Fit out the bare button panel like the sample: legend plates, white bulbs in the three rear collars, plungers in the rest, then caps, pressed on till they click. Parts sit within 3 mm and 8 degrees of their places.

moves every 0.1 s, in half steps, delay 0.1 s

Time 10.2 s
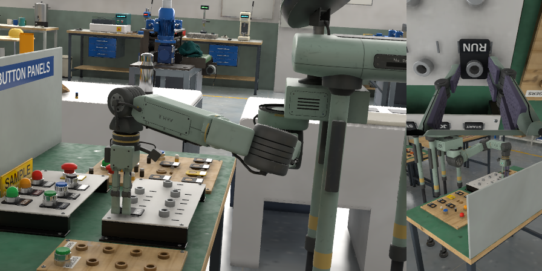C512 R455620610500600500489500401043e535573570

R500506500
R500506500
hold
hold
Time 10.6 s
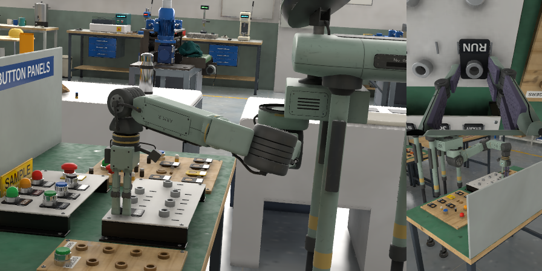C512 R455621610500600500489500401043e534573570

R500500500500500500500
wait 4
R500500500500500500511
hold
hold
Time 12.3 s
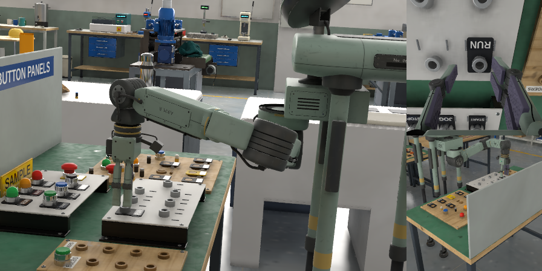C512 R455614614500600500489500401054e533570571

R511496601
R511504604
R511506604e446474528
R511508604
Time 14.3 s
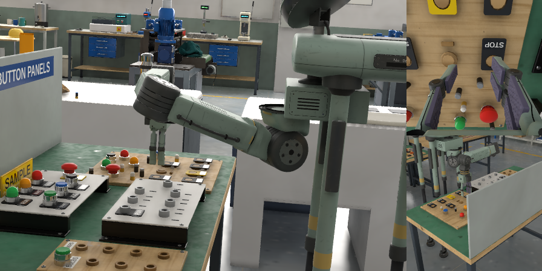C512 R467619726500600500489500401054e469560636

R511508601
R510510599
R509510585
R506512562
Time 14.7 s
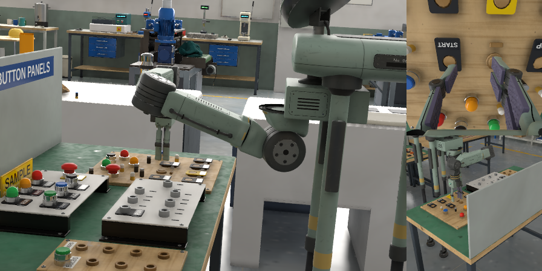C512 R470621748500600499489499401054e466560658

R503510536
R500504516
hold
hold
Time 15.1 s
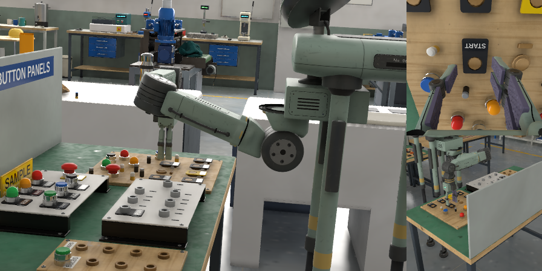C512 R471622758500600500489500401054e466562668

hold
R499512498
R499522498
R499528498
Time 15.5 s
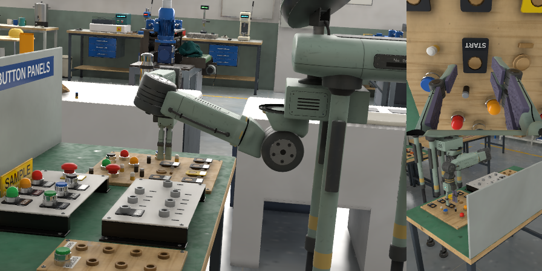C512 R470623758500600500489500401054e466562667

R500524500
R500514500
hold
hold
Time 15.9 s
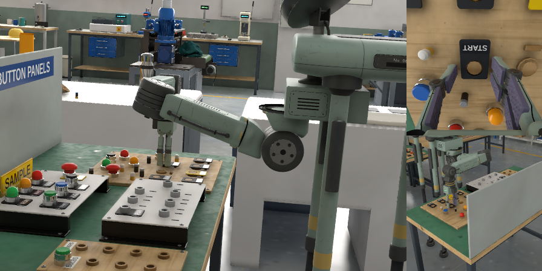C512 R470628757500600500489500401054e465565667

R500500500500500500460
R500500500499500498460
R500500500500500500460
R500500500500500500460
R502500499500500500490
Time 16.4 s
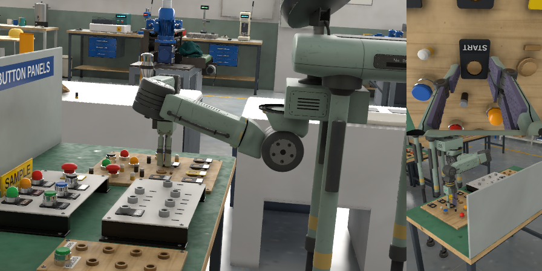C512 R470628757500600500489500401044e465565667

R500500500500500500490
R500496500500500500490
R500482500
R501468494
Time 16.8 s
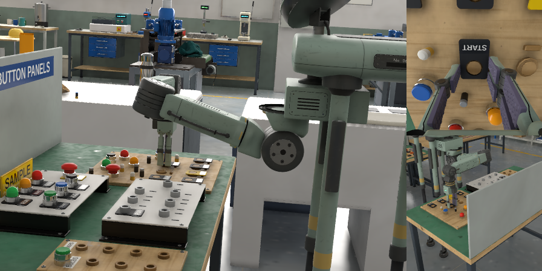C512 R470628757500600500489500401043e465565667

R501460469
R503460439
R503470411
R506482395e503502398
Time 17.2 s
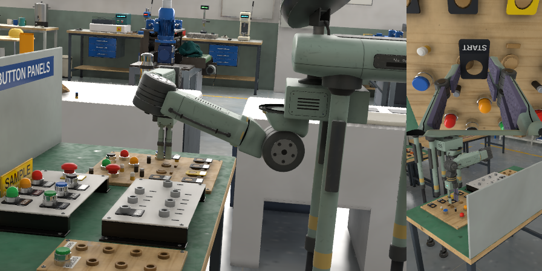C512 R471620751500600500489500401043e466560660

R507490390e502524393
R506494388
R504496387
R506496388
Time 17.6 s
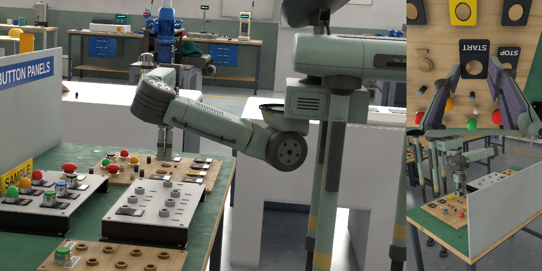C512 R472617727499600501489501401043e468563636

R506496385
R506496385e555502390
R506496385e565500392
R507494390e568512400
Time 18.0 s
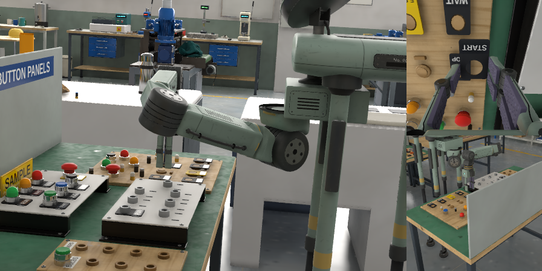C512 R473616702499600501489501401043e477564612

R506496385e575524402
R504496387
R504496387e594518413
R507496387e604510422
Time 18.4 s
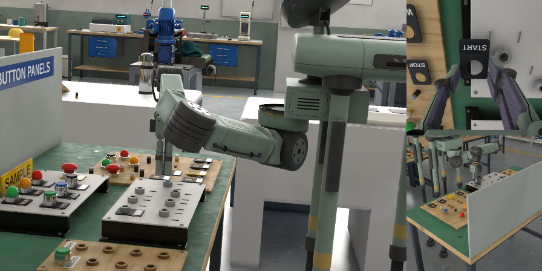C512 R474615681500600501489501401043e494569591

R507494390e616494431
R504494387e619496441
R504494387e622488454
R506496388e616492466
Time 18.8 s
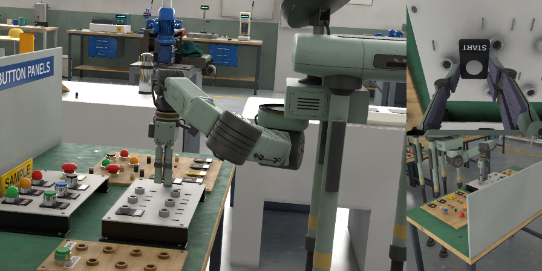C512 R476614657500600501489501401043e519570575

R506496385e618486478
R504496387e603498485
R504496387e587518487
R505500394e571528490
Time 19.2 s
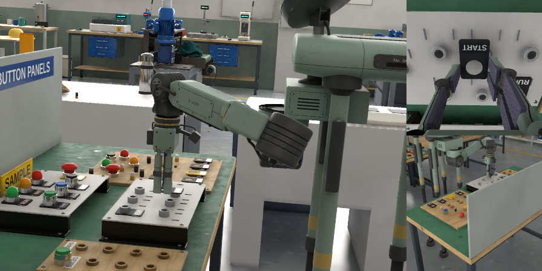C512 R477613629500600501489501401043e544568570

R505508407
R504514428e543510499
R500518459e527490504
R497514487e514482504
